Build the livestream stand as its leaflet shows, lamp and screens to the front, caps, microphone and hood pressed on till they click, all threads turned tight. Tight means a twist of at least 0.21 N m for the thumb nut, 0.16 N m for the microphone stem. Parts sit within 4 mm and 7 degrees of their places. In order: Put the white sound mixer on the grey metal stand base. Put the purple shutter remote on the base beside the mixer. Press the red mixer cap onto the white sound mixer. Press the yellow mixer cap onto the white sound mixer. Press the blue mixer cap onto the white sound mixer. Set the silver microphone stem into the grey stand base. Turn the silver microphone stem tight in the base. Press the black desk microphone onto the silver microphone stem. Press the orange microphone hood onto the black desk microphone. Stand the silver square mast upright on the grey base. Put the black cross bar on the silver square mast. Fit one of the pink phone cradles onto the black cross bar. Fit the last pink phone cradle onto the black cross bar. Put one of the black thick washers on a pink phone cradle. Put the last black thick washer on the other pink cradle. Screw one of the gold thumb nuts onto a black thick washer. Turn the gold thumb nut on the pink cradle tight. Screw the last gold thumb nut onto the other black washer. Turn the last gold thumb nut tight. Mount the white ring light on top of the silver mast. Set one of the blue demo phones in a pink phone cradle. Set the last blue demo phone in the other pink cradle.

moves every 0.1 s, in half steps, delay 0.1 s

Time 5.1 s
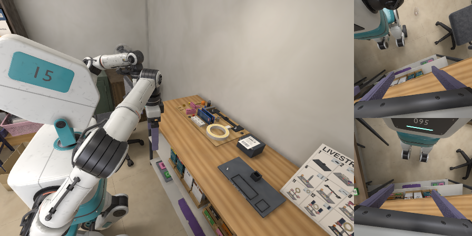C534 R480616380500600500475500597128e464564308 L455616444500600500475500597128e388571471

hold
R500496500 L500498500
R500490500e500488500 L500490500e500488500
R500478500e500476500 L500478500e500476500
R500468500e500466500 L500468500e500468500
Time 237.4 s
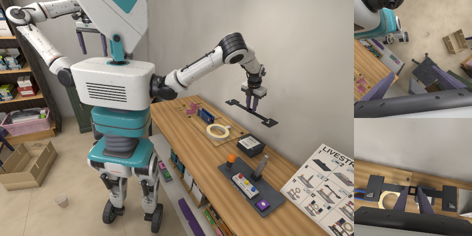C534 R623619451529594517550500413030e551525396 L380565514500600500402500518128e327520464

B500500442
B500500452
R499500502 B500500466
L498500500 B500500482
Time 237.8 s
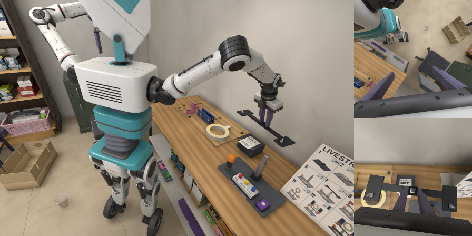C534 R626619416532594511534500406030e545525375 L398565522500600500406500535128e338519483

R499498504
hold
R500498502 L498500500
hold
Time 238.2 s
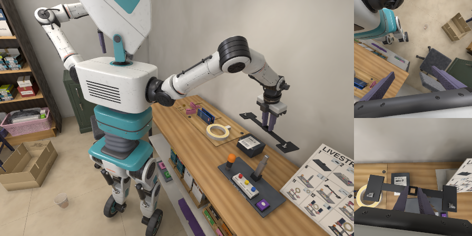C534 R626619411532594510531500405030e544525372 L401565523500600500408500538128e340519485

hold
hold
R498498498
R494498482500498500500
R486498460500494500500
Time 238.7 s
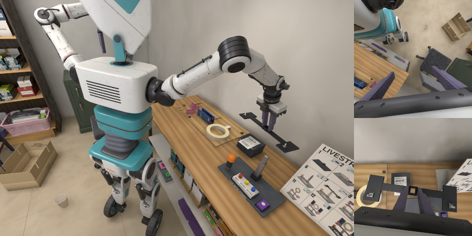C534 R626619411532594510531500405030e544525372 L401565523500600500408500538128e339520485

R480498434500490500500
R474500414500488500500
R470500405500488500500
R470502405500488500500
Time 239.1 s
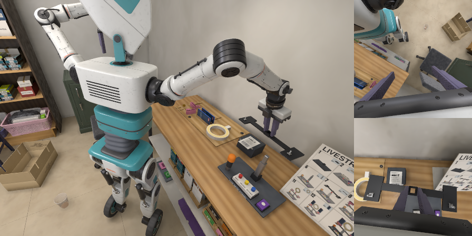C534 R622619397531594513537500407030e537526362 L401565523500600500408500538128e339520485

R473510412500488500500
R478522425498490500500
R487532456498494500500
R495532485
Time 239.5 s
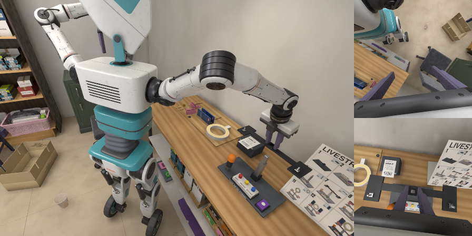C534 R616621378531594516546500411030e527531350 L401565523500600500408500538128e339520485

R498520498
R500506500
hold
hold
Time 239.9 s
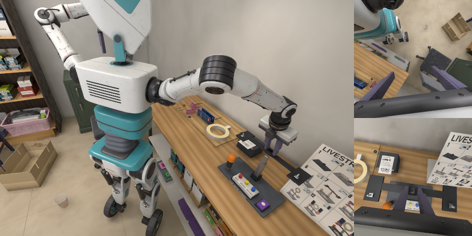C534 R615626376530594516546500411030e528533350 L401565523500600500408500538128e339520485

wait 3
R500500500
R498506502
R497510503502500500500
R498510502
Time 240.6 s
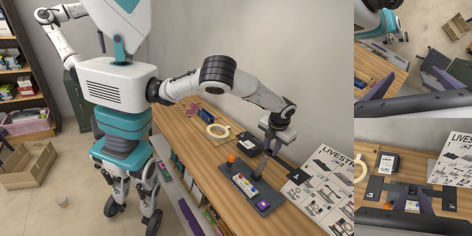C534 R615627376530594516546500411030e528533350 L401565523500600500408500538128e339520485

R498508500
R498510500
R500510500
R500510500
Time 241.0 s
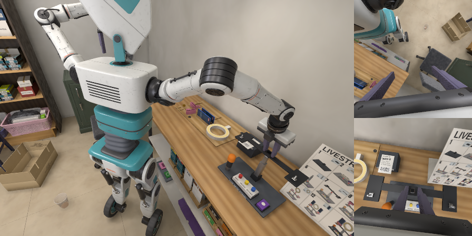C534 R615630376530594517546501411030e528534349 L401565523500600500408500538128e339520485

R500510500
R500510502
R500510500
R500510500
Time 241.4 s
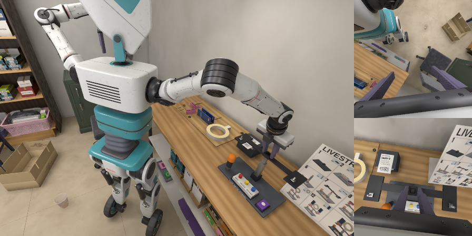C534 R615632377530594517546501411030e529535349 L401565523500600500408500538128e339520485

R500510500
R498510500
R498510500
R500510500
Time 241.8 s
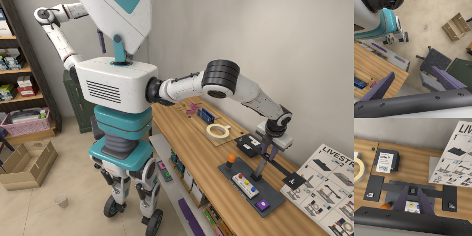C534 R615635376530594517546501411030e530536349 L401565523500600500408500538128e339520485

R500510500
R500510500
R500510500
R500508500
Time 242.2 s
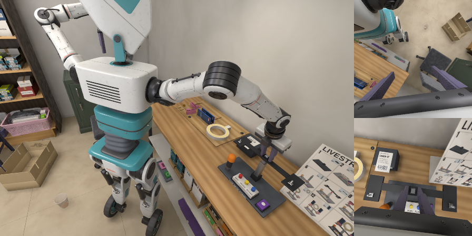C534 R615637376530594517546501411030e531537349 L401565523500600500408500538128e339520485

R500508500
R500510500
R500510500
R500510500
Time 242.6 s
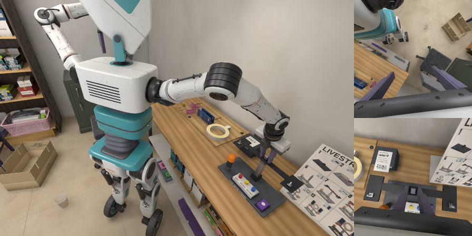C534 R615640376530594517546501411030e532537349 L401565523500600500408500538128e339520485

R498510500
R500510500
R500510502
R500506500
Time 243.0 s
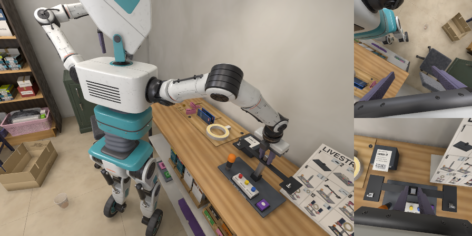C534 R615642377530594517546501411030e533538349 L401565523500600500408500538128e339520485

hold
hold
R500500500
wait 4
R500500500500500500510
R500500500500500500509
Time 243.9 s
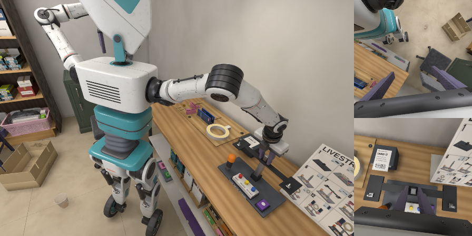C534 R615642376530594516546501411030e533538349 L401565523500600500408500538128e339520485

hold
hold
R498492500
R497476497
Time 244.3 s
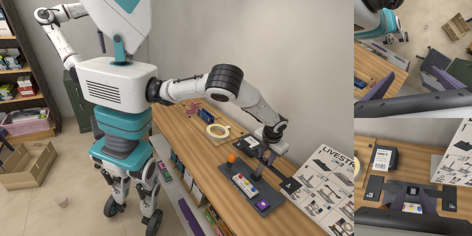C534 R615642376530594516546501411039e533538349 L401565523500600500408500538128e339520485

R492454498
R485428503500502502500
R479426520501508506500
R477450556502518511500
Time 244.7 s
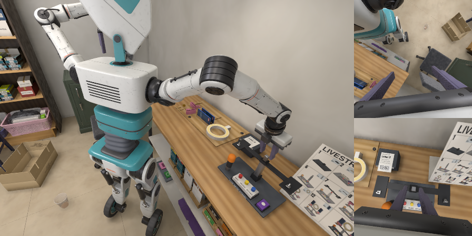C534 R613630377530594516545501411039e528534350 L401565523500600500408500538128e339520485

R477476585503526515500
R476492597502530517500
R476500597502530517497
R477502591501528515500
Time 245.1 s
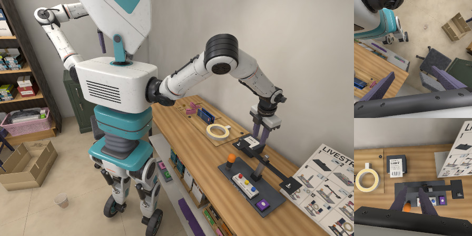C534 R607625395522597512526506404039e531523361 L401565523500600500408500538128e339520485

R481502578501524513500
R487502557500518508500e520494531
R493500533501512504500e512504509
Re504504499
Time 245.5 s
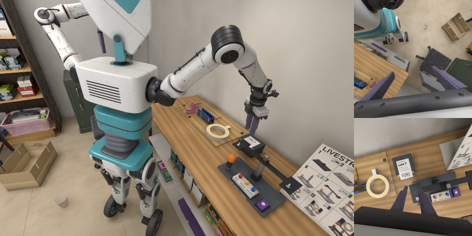C534 R603625411515598508509507401036e537519373 L401565523500600500408500538128e339519485

R502500502
R502500500
hold
hold
hold
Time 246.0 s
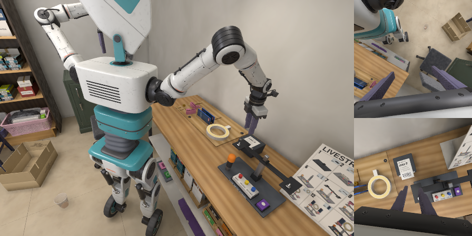C534 R603625411515598509508507401036e538519373 L401565523500600500408500538128e339520485

B500500502
B500500509
B500500519
B500500529
R500500502 L498500500 B500500538
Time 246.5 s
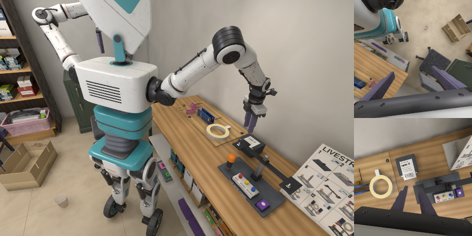C534 R603625416515598509511508401036e539519376 L398565522500600500406500535128e338520483

R499500504 L498500499 B500500547
B500500556
B500500563
L498500499 B500500568
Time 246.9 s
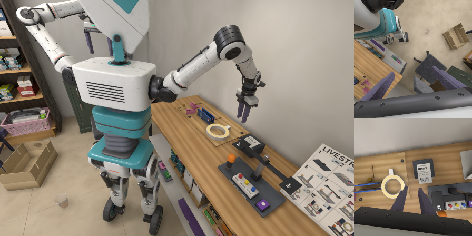C534 R602625441513598511525507403036e544519392 L383565515500600500402500522128e329520468

B500500572
B500500575
R499500502 B500500577
B500500577
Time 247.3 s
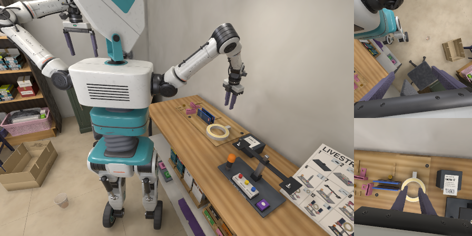C534 R592625478511599513545507411036e547519417 L363565502500600500400500499128e320520443

B500500576
B500500573
B500500570
B500500564
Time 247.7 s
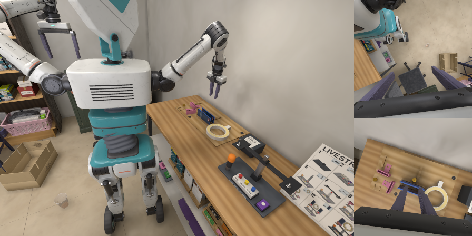C534 R573625513507599515565507424036e544519444 L345565482500600500403500476128e317520416

R502498499 B500500557
B500500550
B500500542
L501500502 B500500532
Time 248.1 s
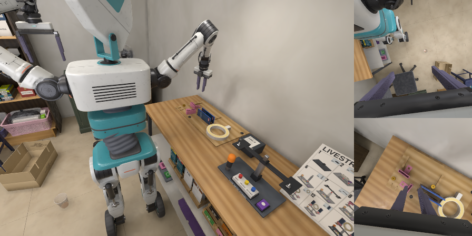C534 R554625537504599517578507438036e537519463 L335565465500600500409500459128e320520395

R502502499 B500500522
B500500512
R502500499 L501500502 B496500504
B486500500
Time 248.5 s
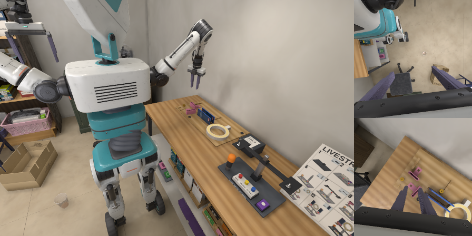C534 R545625546503599517582507444036e534519471 L331565458500600500412500452128e322520386

B473500500
B467500500
B473500500
B487500499
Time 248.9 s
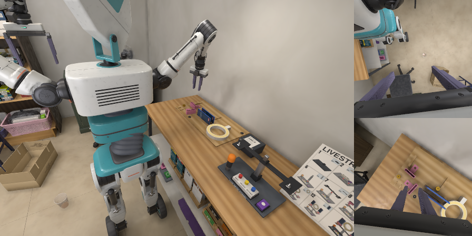C534 R550625537503599517582507444036e539519462 L336565449500600500412500452128e327519378

B498500489
B502500472
R504502498 L501500502 B502500457
B501500450
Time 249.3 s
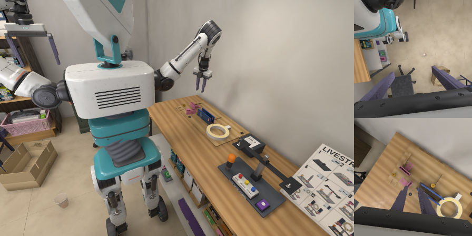C534 R556625530504599517580507440036e542519455 L339566451500600500411500455128e327520379

B500500454
B500500468
B500500486
R497498502 L499500498
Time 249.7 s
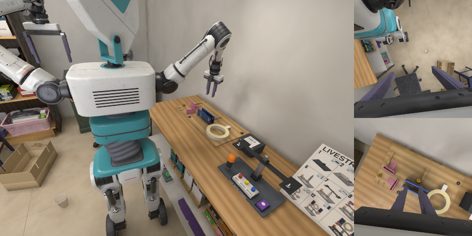C534 R572625513506598517571508430036e548520441 L346565464500600500405500468128e325519395

L499500498
hold
hold
hold
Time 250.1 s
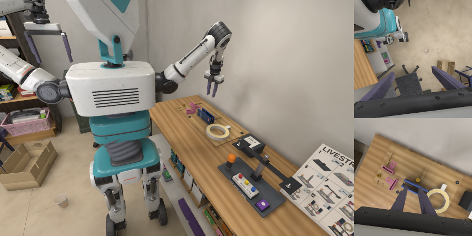C534 R572625513506598516571507430036e548519441 L346565464500600500405500468128e324520395

R489512508498506501500
R473528517497510502500
R457544529494516505500
R445556540492522506500
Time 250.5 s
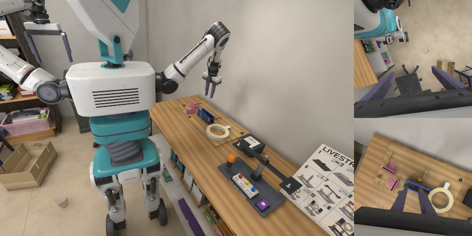C534 R568629515505599514567507426036e548520445 L346565464500600500405500468128e324520395

R438564543490526507500
R436564545490528507497
R436564545492528506500
R438566543494526505500
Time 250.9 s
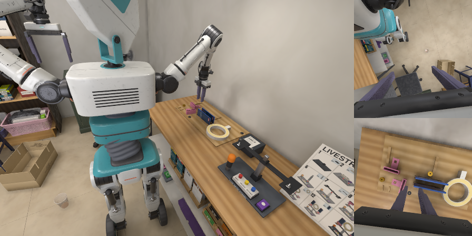C534 R554643525502600505550503414036e545524464 L346565464500600500405500468128e324520395

R446568538494522505500
R460568530495516504497
R477556517498510501500
R492540503
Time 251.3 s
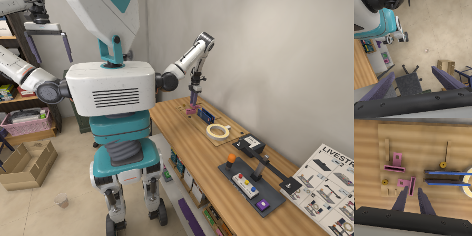C534 R543658533500600500536499407033e541533482 L346565464500600500405500468128e324520395

R498518501501500502500
R500504500
hold
hold
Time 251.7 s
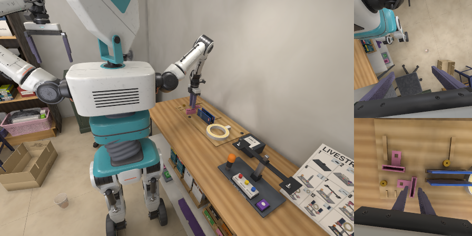C534 R543662533500600500536500407033e541537485 L346565464500600500405500468128e324520395

hold
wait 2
R500512500
R499522498
R499532498
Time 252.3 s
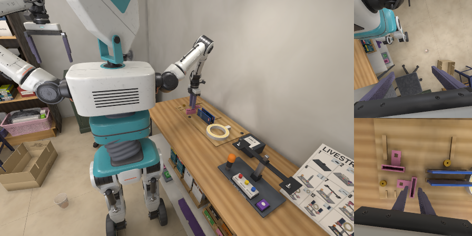C534 R543664533500600500536500407033e542537485 L346565464500600500405500468128e324520395

R499536498
R499536498
R500534500
R500528500
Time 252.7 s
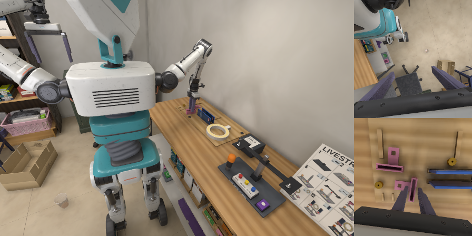C534 R543671532500600500536500407033e542542489 L346565464500600500405500468128e324520395

R500520500
R500510500
hold
hold
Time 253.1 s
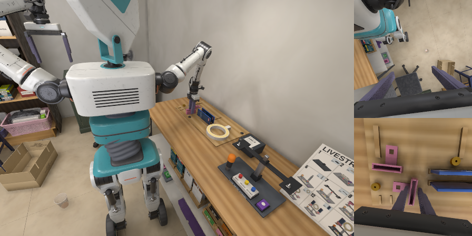C534 R543675532500600500536500407033e542545490 L346565464500600500405500468128e324520395

R500498500500500500477
hold
R500500500
hold
hold
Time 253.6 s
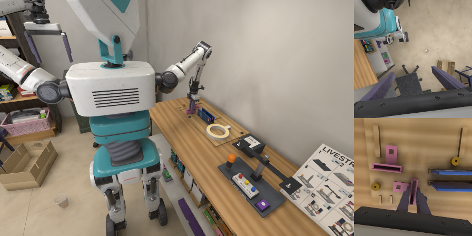C534 R543675532500600500536500407019e542545490 L346565464500600500405500468128e324520395

hold
R501480502
R504456499500496500500
R517436490500484500500
R531426482500474500500
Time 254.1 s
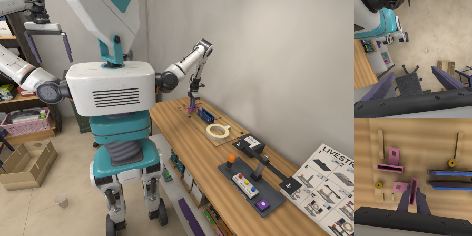C534 R544668532500600500539500408019e542542488 L346565464500600500405500468128e324520395

R538434477500468500500
R544448475500464500500
R547456476497462500500
R545456477497462500500
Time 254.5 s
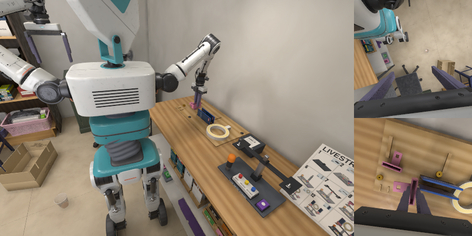C534 R553655527499600501561501421019e548534475 L346565464500600500405500468128e324520395

R545454477500462500500
R547454476500462500500
R545454474499462498500
R545454477499462498500
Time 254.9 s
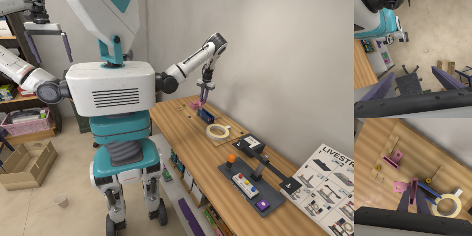C534 R563644522499600501581501442019e553532464 L346565464500600500405500468128e324520395

R545454477500462500500
R545454477500462500500
R545454477499462498500
R545456477499462498500
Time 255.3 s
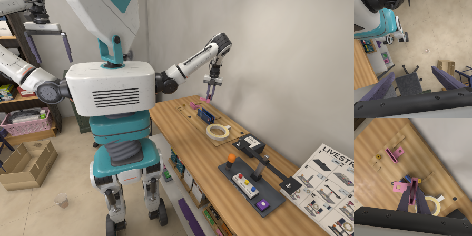C534 R573634517499600501595501468019e555530454 L346565464500600500405500468128e324520395

R542458476500464500500
R539460479500468500500
R531468485499476498500
R520480490499482498500
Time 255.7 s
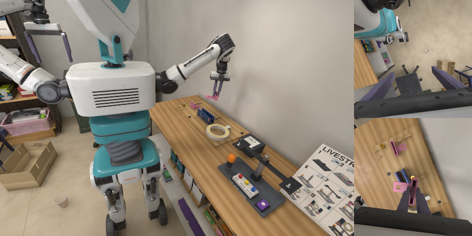C534 R582625512499600501600501494019e557530446 L346565464500600500405500468128e324520395

R509492496
R502498499
hold
R500500500
hold
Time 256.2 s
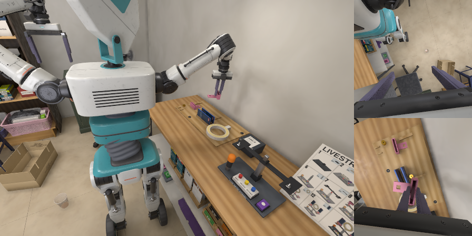C534 R584623511500600500600500499019e557530445 L346565464500600500405500468128e324520395

B500500494
B500500483
B500500470
R502500499 B500500459
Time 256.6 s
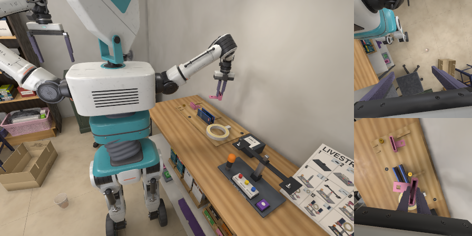C534 R587623506500600500600500496019e558530442 L348565467500600500404500471128e324520398

L501500502 B500500450
R500500497 L501500502 B500500442
B500500434
R501500499 B500500429
